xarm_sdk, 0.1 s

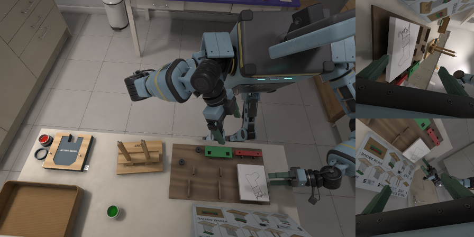R 397 -255 387, 34 44 -83, -80 60 -1, 110. L 513 -22 101, -12 -90 -43, -5 -42 90, 110. Base. Camera 699 -454 973, -51 4 -86, 6 100 1
right.set_servo_cartesian([397.0, -255.2, 386.6, -179.3, 33.8, -126.4])
right.set_gripper_position(850)
left.set_servo_cartesian([512.6, -21.6, 101.0, 115.2, 0.1, -7.5])
left.set_gripper_position(850)
base.move(0.0, 0.0, 0.0)

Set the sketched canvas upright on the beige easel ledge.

right.set_servo_cartesian([396.7, -255.4, 386.7, -179.4, 33.8, -126.4])
left.set_servo_cartesian([511.9, -31.6, 78.0, 115.3, 0.1, -7.6])
base.move(-0.1, 0.0, 0.0)
